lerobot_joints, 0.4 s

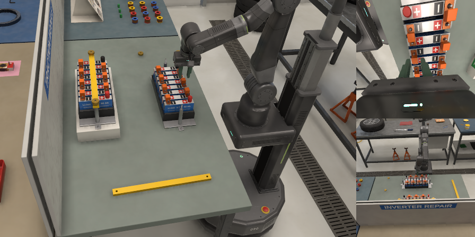R joints 0 10 104 -8 66 -85, 396 -94 147, 0 -13 -99, 100 -2 1, 27. Torso joints 407. Base. Camera 765 1121 1067, -21 -70 -68, -97 21 8
{"j1.pos": -0.1, "j2.pos": 9.5, "j3.pos": 104.4, "j4.pos": -8.4, "j5.pos": 66.2, "j6.pos": -85.1, "grip.pos": 24, "t1.pos": 407.2, "forward.pos": 0.0, "left.pos": 0.0, "turn_left.pos": 0.0}

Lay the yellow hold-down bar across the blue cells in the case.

{"j1.pos": -13.9, "j2.pos": 12.4, "j3.pos": 98.7, "j4.pos": -6.3, "j5.pos": 70.4, "j6.pos": -55.7, "grip.pos": 34, "t1.pos": 407.2, "forward.pos": 0.0, "left.pos": 0.0, "turn_left.pos": 0.0}
